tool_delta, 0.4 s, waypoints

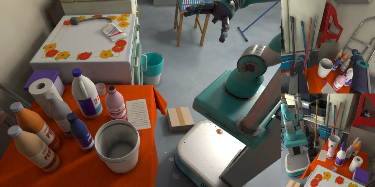R 170 253 481, -69 7 -72, -69 -37 63, 106, tips 0 -63 122, 10 62 123, -10 62 123. Camera 1462, -4 74 67, 100 5 0

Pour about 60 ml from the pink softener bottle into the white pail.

R489514504498502503500
